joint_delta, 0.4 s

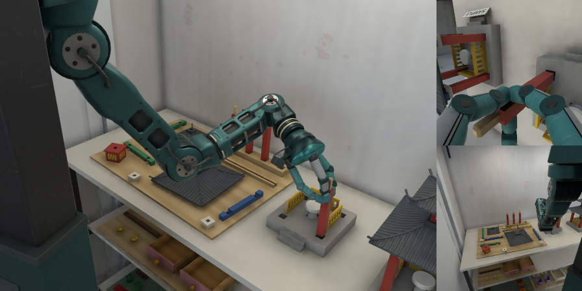R joints 35 28 83 -79 -98 -92, 349 -426 159, -23 -60 -77, 68 47 -57, 9, tips 0 -6 153, 6 3 154, -23 13 151. Torso joints 646. Base. Camera -465 -523 732, 79 36 -50, 42 -91 2

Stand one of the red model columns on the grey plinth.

R500498499501500503501t500520488i474485480m520488490 B500500500
